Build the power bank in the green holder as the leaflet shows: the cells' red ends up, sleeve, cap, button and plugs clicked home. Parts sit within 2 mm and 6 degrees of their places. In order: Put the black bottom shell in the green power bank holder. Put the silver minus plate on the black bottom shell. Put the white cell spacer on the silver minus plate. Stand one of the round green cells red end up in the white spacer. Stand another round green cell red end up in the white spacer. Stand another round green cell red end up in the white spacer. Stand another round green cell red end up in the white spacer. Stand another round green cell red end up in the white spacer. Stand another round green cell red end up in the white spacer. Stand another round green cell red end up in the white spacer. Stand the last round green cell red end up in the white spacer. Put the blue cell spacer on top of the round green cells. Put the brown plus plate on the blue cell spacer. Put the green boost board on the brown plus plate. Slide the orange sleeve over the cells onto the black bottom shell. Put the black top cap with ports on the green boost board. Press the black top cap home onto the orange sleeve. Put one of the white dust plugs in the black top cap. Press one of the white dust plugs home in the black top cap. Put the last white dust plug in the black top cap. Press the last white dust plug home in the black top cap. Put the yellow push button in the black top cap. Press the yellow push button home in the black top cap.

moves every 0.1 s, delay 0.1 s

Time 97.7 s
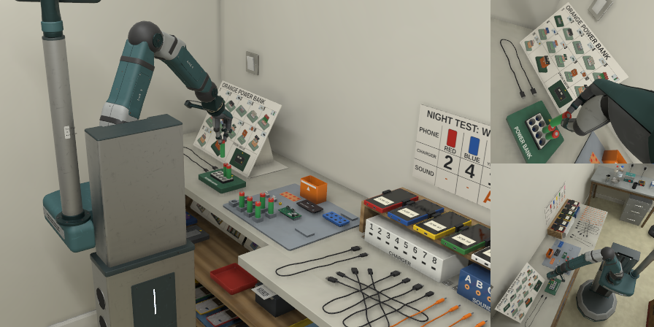C523 R478699793500600499554501584005t515533624i516561625m507544563e428591710

R498533501
R499527500
R499515500
hold
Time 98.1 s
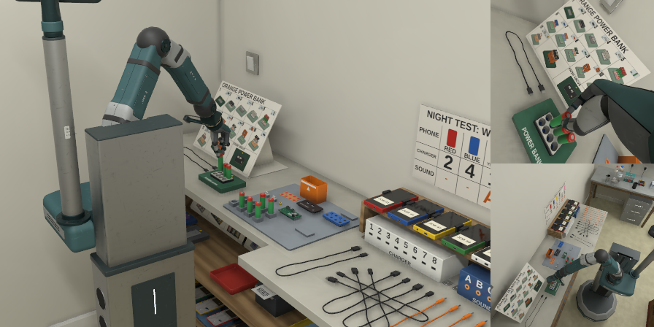C523 R477713795500600500553500585005t515533624i516561625m507544563e432596717

R500500499t503512496m500501499
hold
hold
hold
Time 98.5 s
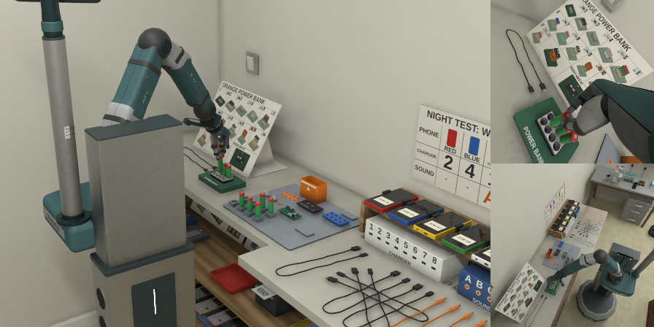C523 R477714795500600500553500585005t516533624i516561625m507545563e433597718

R503501500
R506502500500501500500
R506503500
R504504500499501501500
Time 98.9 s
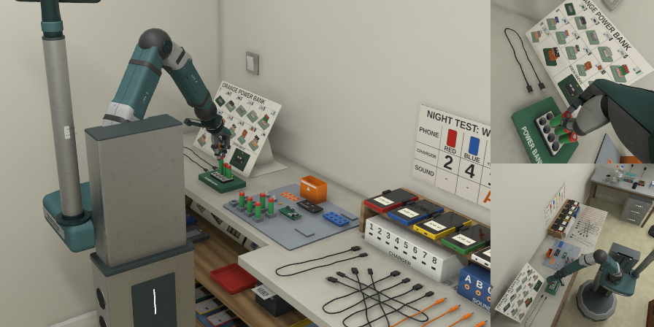C523 R478715795500600500554500584005t516533624i516561625m507545562e433597718

R502505500
R501505500500500500500
hold
Rt501512497
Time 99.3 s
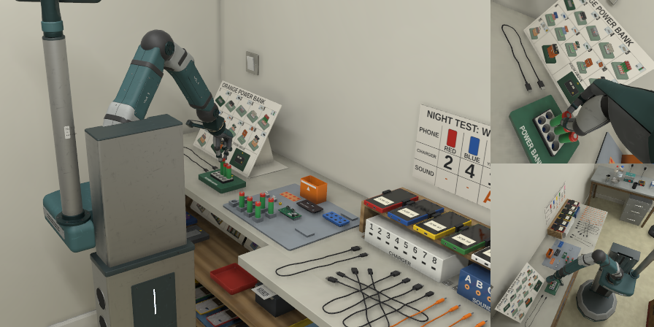C523 R479716795499600499555502584005t516533624i516561625m507545562e435599720

hold
hold
R500505500
R500509500
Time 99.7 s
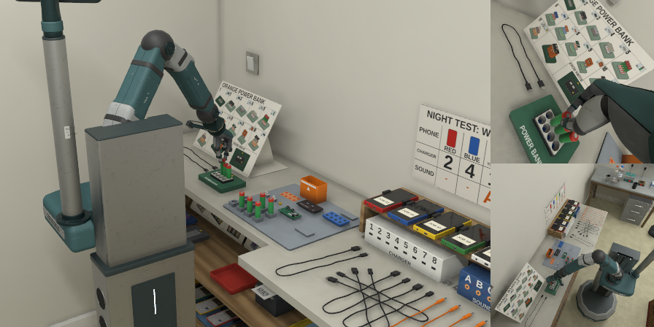C523 R479717795499600499555501584005t516533624i516561625m507545562e435599720

R500507500
hold
R500500500
hold
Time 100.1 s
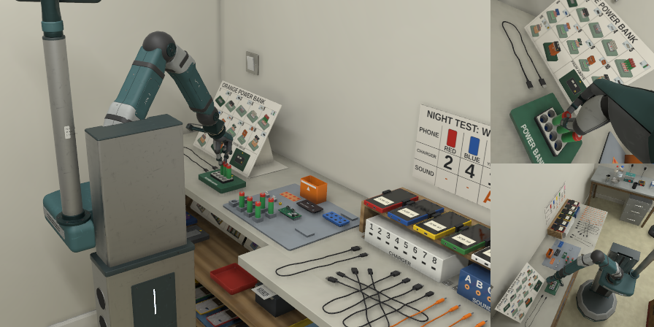C523 R479720795499600499555501584005t516533624i516561625m507545562e435600721

hold
hold
Rt500506498i501494498
Rt500501500i500499500
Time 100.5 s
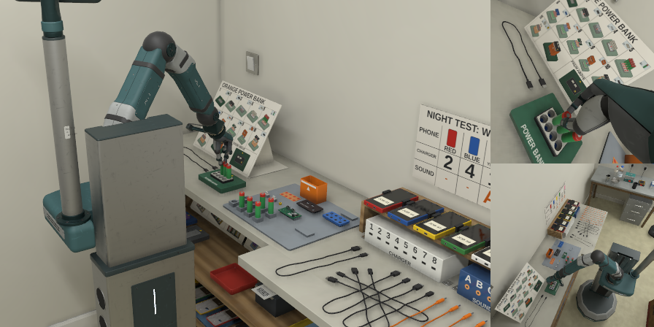C523 R479720795499600499555501584005t516533624i516561625m507545562e435600721

Rt500498500i500502500
Rt500497500i500503500
hold
hold
Rt500499500m500499503
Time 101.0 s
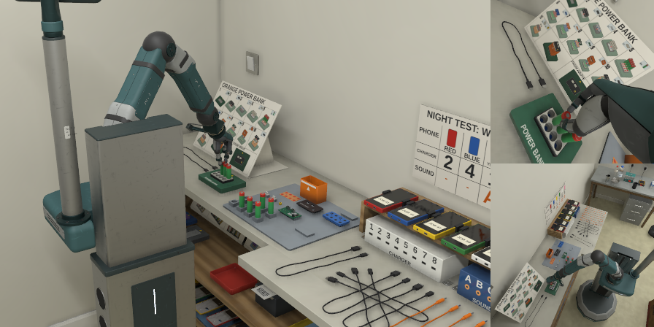C523 R479720795499600499555501584010t516530624i516564625m507545562e435600721

Rm500499504
Rm500499508
Rt499499500
Ri499501500m500500503
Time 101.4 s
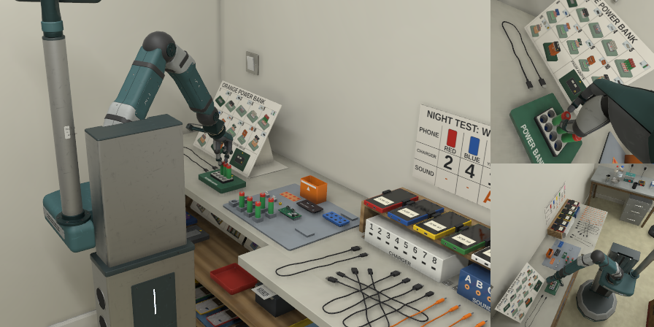C523 R479720795499600499555501584010t516529624i516564625m507544567e435600721

Rm500500502
Rm500500502
R500495500t500498500i500502500
R500487500i500501500m499500502
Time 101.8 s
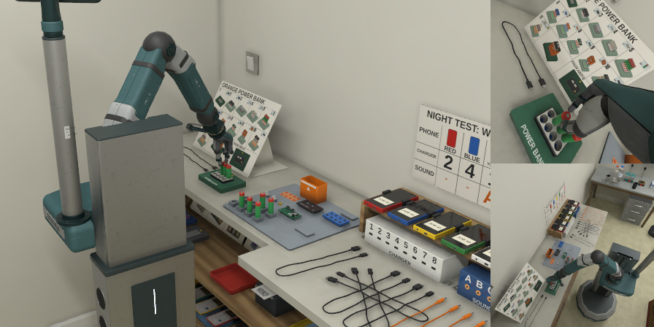C523 R479719795499600499555501584011t515528624i515566625m507544572e435600721

R502482492500501500500m499500502
R506483477500504500500
R511486465500506500500
R514490456500508500500m500500501
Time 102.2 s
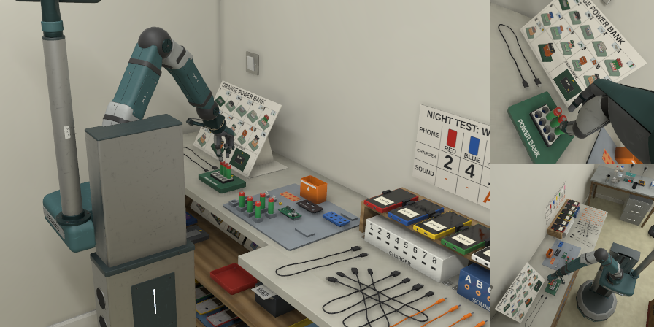C523 R480713791499600499557501582013t515527624i515567625m506543573e433596716

R515494451500509500500
R516496449500510500500
R517498449500510500500
R517499448499511500500
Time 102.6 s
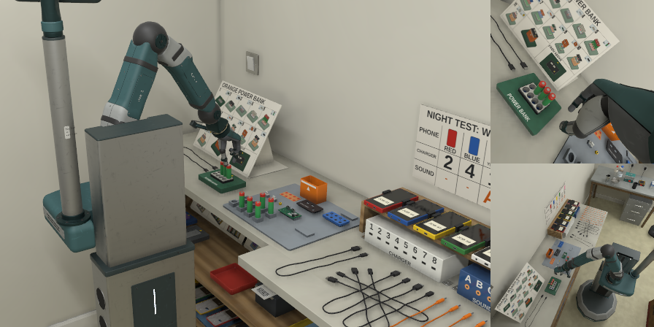C523 R486710771499600500567500574013t515527624i515567625m506543574e432590705

R517501448499511500500
R517502448500512499500
R517504448500512499500
R517507448499513500500
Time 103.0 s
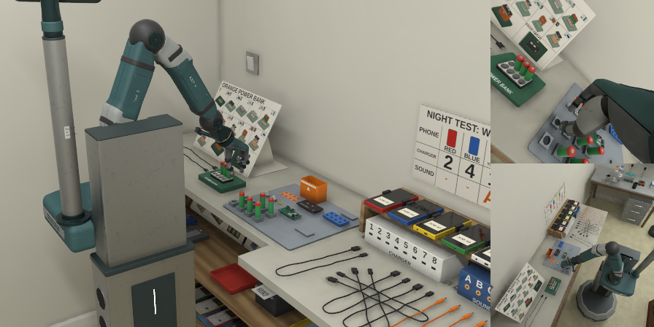C523 R492710750500600501579500562013t515527624i515567625m506543574e431587696

R515511455499511500500
R511514468499508500500
R507513480499504500500
R504507490
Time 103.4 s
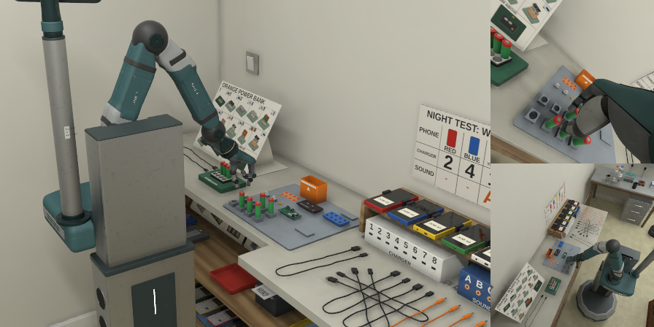C523 R498715732500600500588500548013t515527624i515567625m506543574e434587692

hold
hold
hold
hold
hold
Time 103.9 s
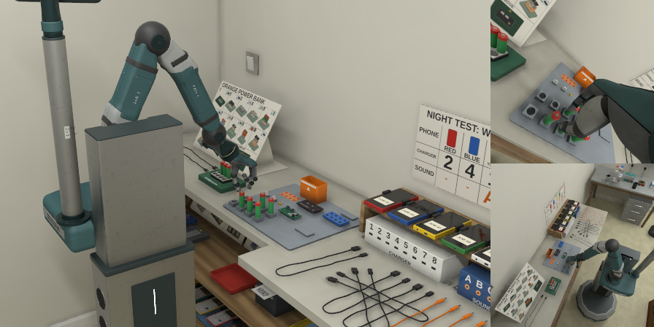C523 R499716730500600500588500548013t515527624i515567625m506543574e435588692

R501500500
hold
hold
hold
R495505506501499500500
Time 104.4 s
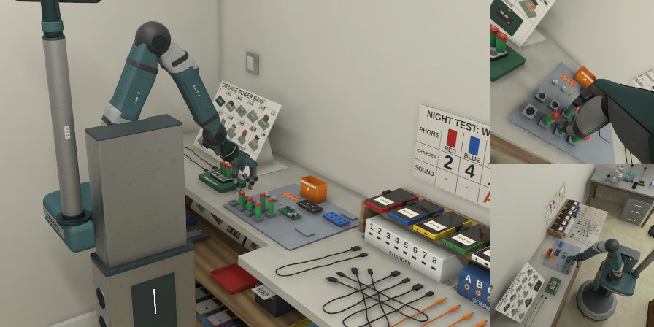C523 R499716730500600500588500548013t515527624i515567625m506543574e436588692

R492511510501497500500
R494514508
R497512503
R499508501
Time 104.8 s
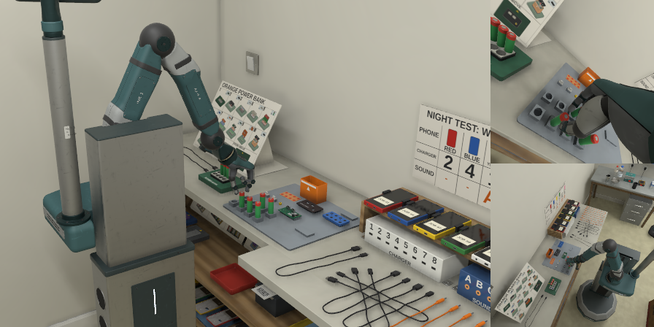C523 R497720733500600500587500550013t515527624i515567625m506543574e438589694

hold
hold
hold
Rt500505500i500495500
hold
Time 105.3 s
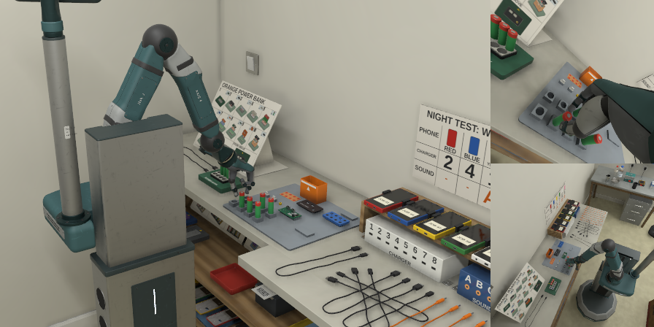C523 R497722733500600500587500550013t515527624i515567625m506543574e440590696

Ri500494500
Rt500504500i501494500
Rt500499500i500499500
Rt501505499i501495498m500500499
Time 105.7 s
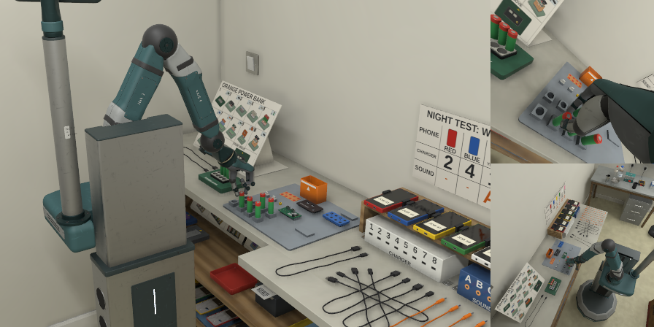C523 R497722733500600500587500550006t515531625i515561626m506543574e440590696

Rt501510497i502490496m500500497
Rt501514496i502488496
Rm500500497
Ri501488496m500500497
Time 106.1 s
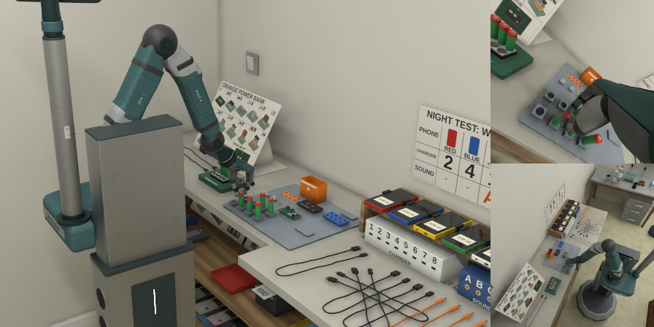C523 R497722733500600500587500550005t515532624i516560625m506544572e440590696

Rm500500497
Rt502513496i502488496m500500497
hold
R500498500m500500497
R500492500
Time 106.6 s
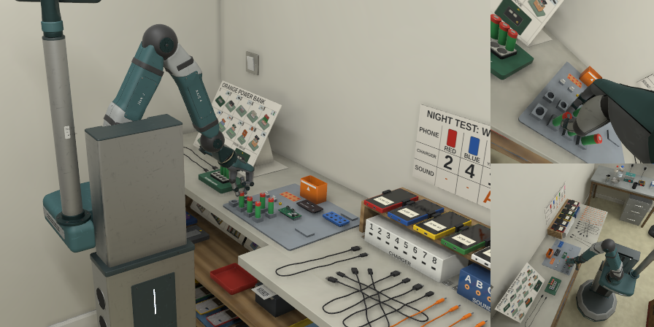C523 R497722733500600500587500550005t515532624i516560625m506544568e440590696

R499484501m500500497
R497476507500498500500
R494470515500496500500m500500497
R492465523500493500500
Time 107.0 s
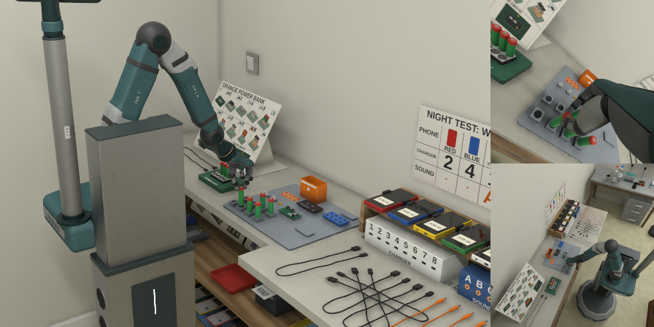C523 R496716735500600501586500551005t515532624i516560625m506544565e434588693

R490462530500492500500
R488464535500491500500
R486470539500490500500
R484480544500489500500
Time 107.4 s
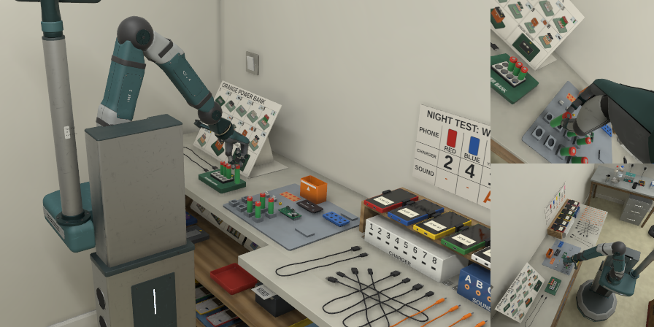C523 R492700746501600500580499561005t515532624i516560625m506544563e423584689

R483489549500489501500
R482496551500489501500
R481499551501489500500
R480500551501490500500
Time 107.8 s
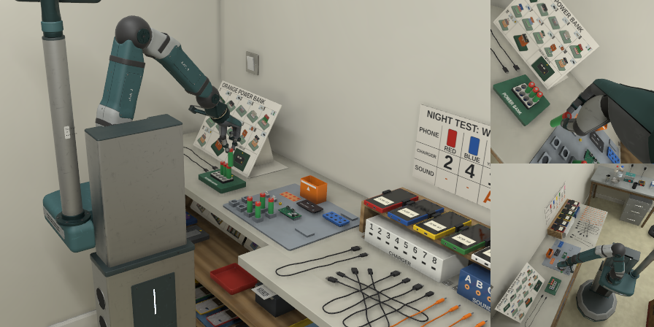C523 R486694765500600499569500573005t515532624i516560625m506544563e423584693

R480500551501490500500
R481501552501491500500
R482503550501492500500
R484514540501493500500
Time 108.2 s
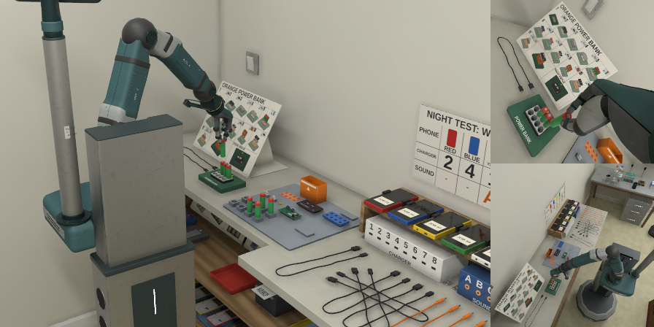C523 R479694786500600500557500582005t515532624i516560625m506544563e425588703

R488525529501495500500
R493532517
R497535507
R499532501
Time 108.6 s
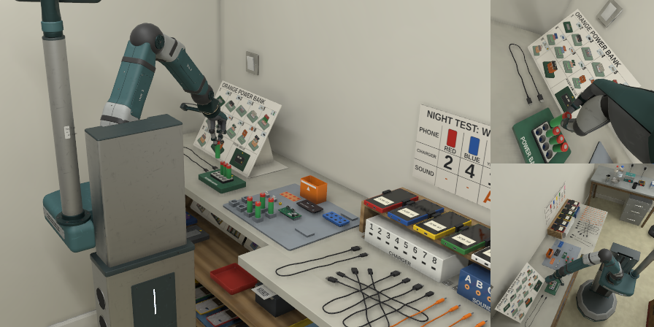C523 R474703799500600500551500586005t515532624i516560625m506544563e429593714

R499526500500500500500
R499515500
hold
hold
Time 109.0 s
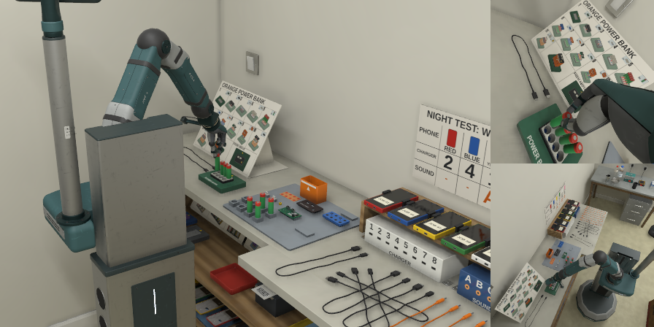C523 R474714800500600500551500586005t515532624i516560625m506544563e432598720

hold
R503501500500501500500
R507502499t503513496m500501500
R507503499499502501500
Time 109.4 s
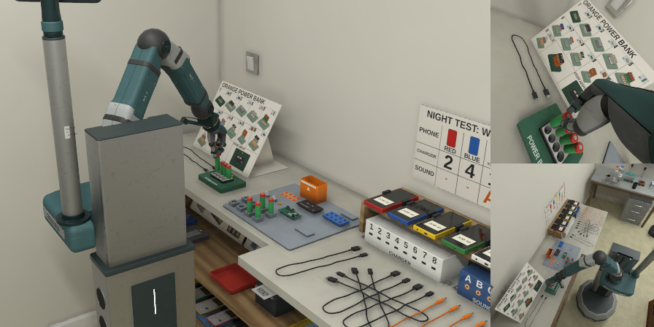C523 R474714800500600500551500586005t515532624i516560625m506544563e432598720

R505504500
R502505500
R501505500
R500503500
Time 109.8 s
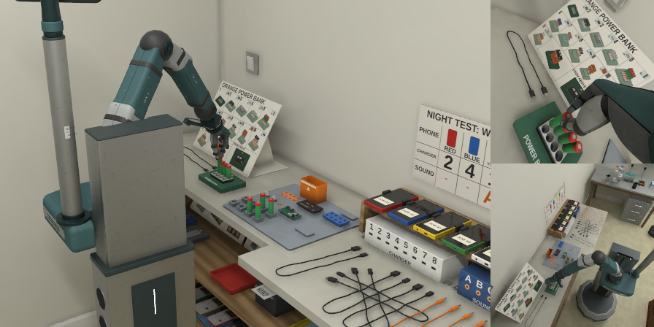C523 R476716800499600500552501585005t516532624i516560625m506545563e433599721

R500501500
hold
hold
R500505500
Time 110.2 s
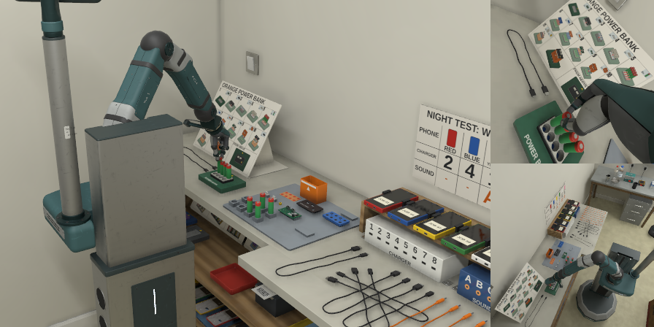C523 R476717799499600500552501585005t516532624i516560625m506545563e434600722

R500509500
R500507500
hold
hold
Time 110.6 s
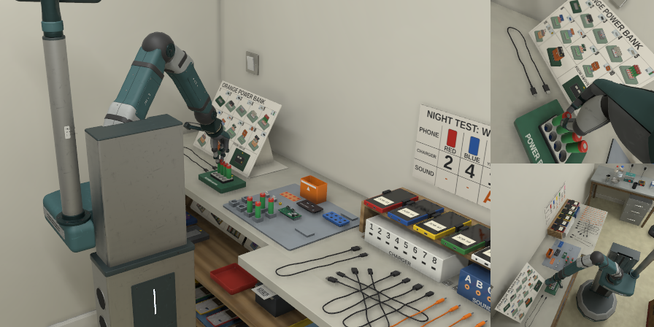C523 R476719800499600500552501585005t516532624i516560625m506545563e434601723

R500500500
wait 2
Rt501506498i501494498
Rt500499500i500499500
Rt500498500i500502500
Rt500497500i500503500
hold
Rt500499500
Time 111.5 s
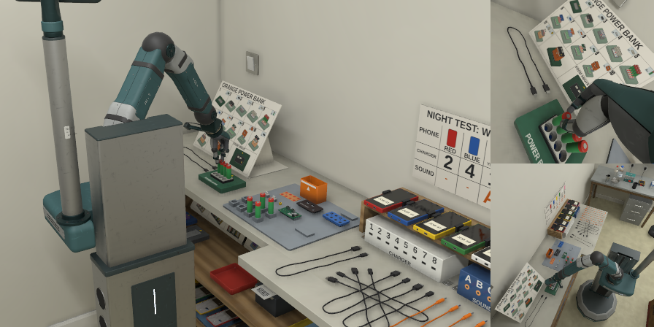C523 R476720800499600500552501585009t516530624i516562625m506545563e435601723

Ri500502500m500501503
Ri499501500m500500505
Rt499500500i499501500m500499508
Rm500499504
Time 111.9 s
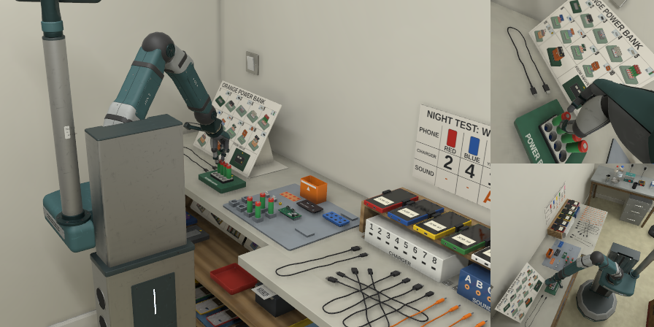C523 R476720800499600500552501585011t516529624i516564625m506545565e435601723

Rm500500502
R500495500t500498500i500502500m500500502
R500487500
R504482492500502500500m500500502
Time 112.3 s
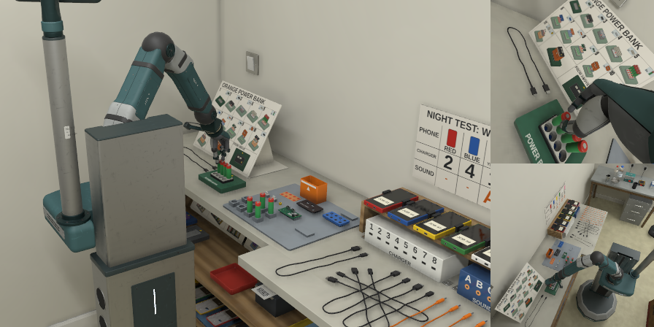C523 R476719800499600500552501585012t515528624i515565625m506544570e434601723

R511483478501504500500m500500502
R518487466501507499500m500500502
R524491458500509499500
R526494454500510500500m500500502
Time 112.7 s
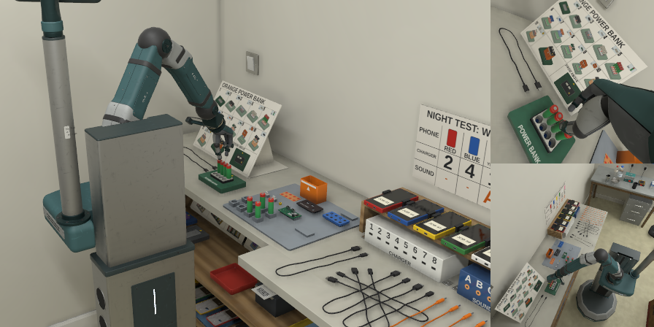C523 R480712791500600501557499582014t515527624i515567625m507544573e433595715

R527496452500510499500
R527497452500511499500
R527498452500511499500
R528500451500512499500
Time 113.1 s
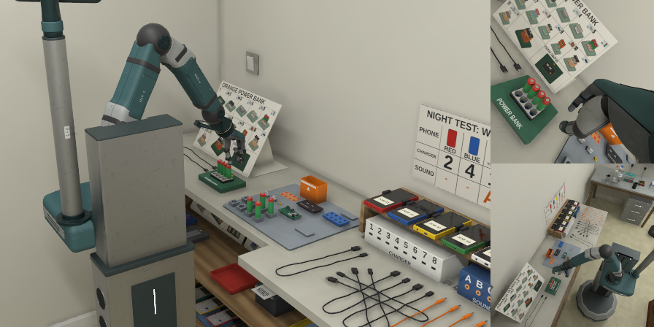C523 R491710772501600502569498572014t515527624i515567625m507544574e434591705

R528500450500512499500
R528501451500512499500
R528503451500512499500
R528505450500512499500
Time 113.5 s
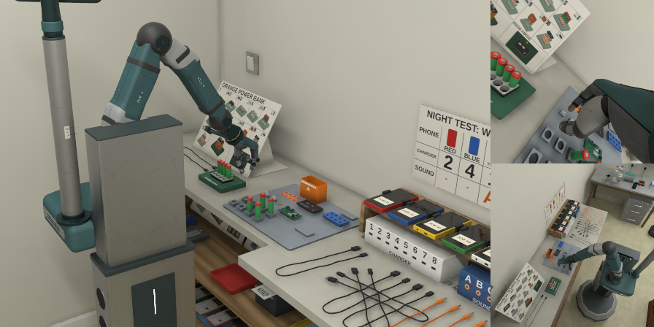C523 R502710752502600503581497559014t515527624i515567625m507544574e436589698

R528506450500512499500
R524510457500511499500
R517514469499507499500
R510513481499504500500
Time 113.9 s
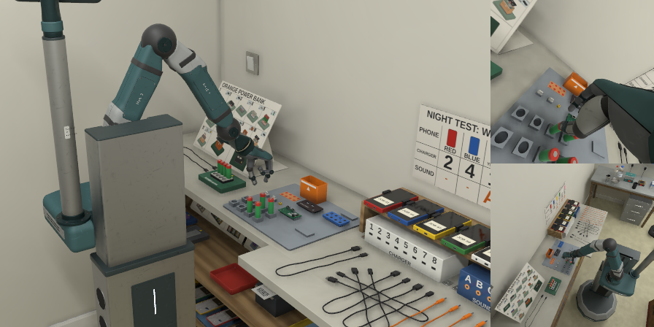C523 R512712735504600503589496545014t515527624i515567625m507544574e440590693

R505507491
hold
R501500498
hold
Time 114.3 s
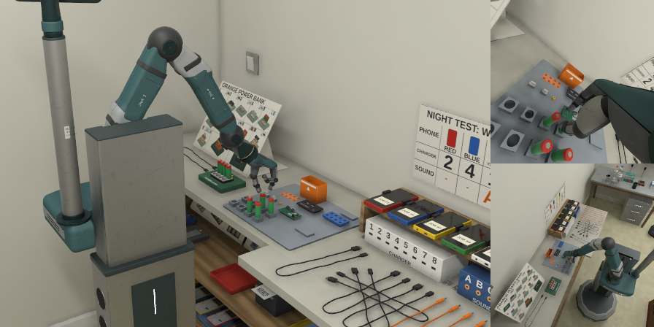C523 R515716728504600502591496540014t515527624i515567625m507544574e444592693

hold
R496505505500498499500
R493510510500497499500
R495513509
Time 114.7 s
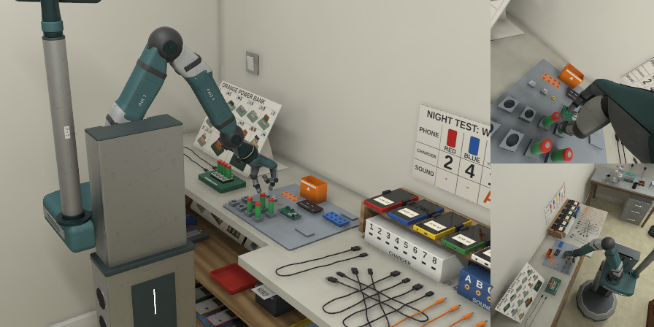C523 R515717729504600502591495541014t515527624i515567625m507544574e444592693

R499512504
R500507501
R500502500500500500500
hold
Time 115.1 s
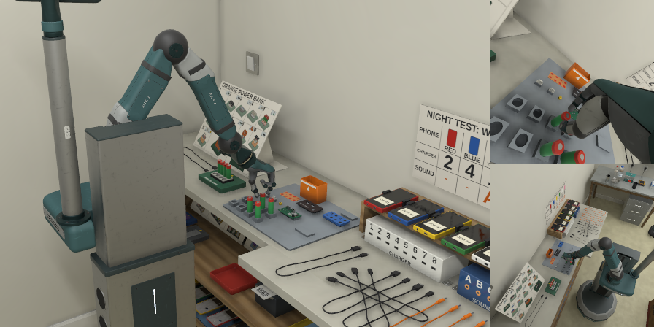C523 R514721731504600502590495543014t515527624i515567625m507544574e447594695

hold
Rt500504500i500495500
hold
Rt500504500i500495500
Rt500504500i501495500
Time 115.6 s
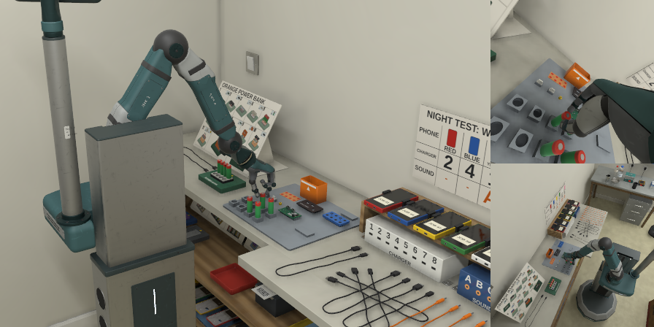C523 R514722731504600502590495543009t515530624i515563626m507544574e447594695

Ri501495500
Rt500501499i500497499
Rt500506498i500493497m500500498
Rt501511497i502489496m500500497
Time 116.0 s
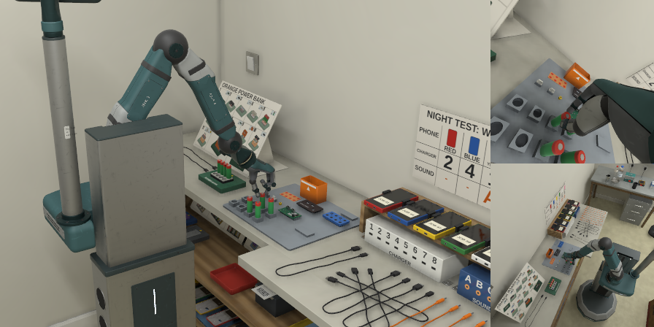C523 R514721731504600502590495543007t515530624i516560626m507544574e447594695

Rt501513496i502489496
Rm500500497
Ri501489496m500500497
Rm500500497
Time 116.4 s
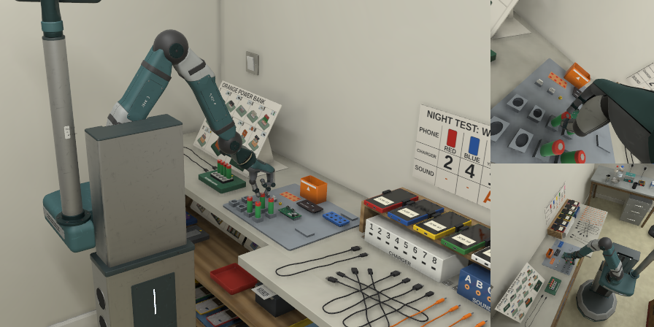C523 R514722731504600502590495543005t515532624i516560625m507544571e447594695

Ri502488496m500500497
R500498500
R500492500m500500497
R499485502
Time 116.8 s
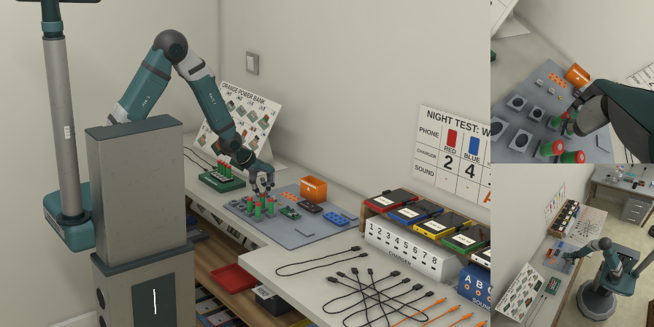C523 R514721731504600502590495543005t515532624i516560625m507544568e447594695

R493480509500498500500m500500497
R487480518500495500500
R480485529500492500500m500500497
R475492538500489500500
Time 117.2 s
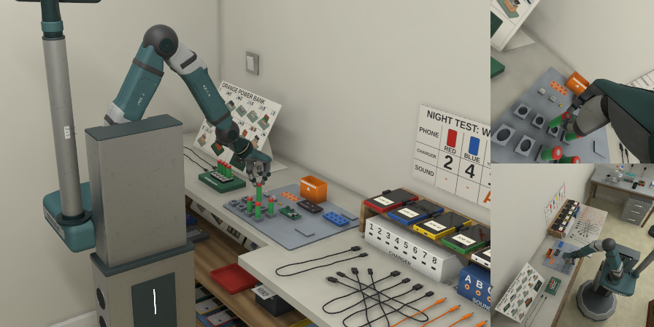C523 R510713736505600502588495547005t515532624i516560625m507544564e441590694

R472496543500488500500
R471498544500488500500
R470498544500488500500
R469499544500488501500
